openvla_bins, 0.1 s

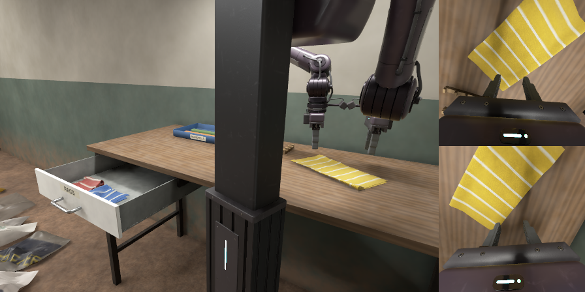R 528 9 903, -5 95 30, 32 -27 91, 48. L 358 -8 964, 4 96 27, -32 27 -91, 48. Base. Camera 1202, 0 -96 -28

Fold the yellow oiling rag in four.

124 128 131 128 116 124 112 128 130 124 128 116 125 119 128 128 128
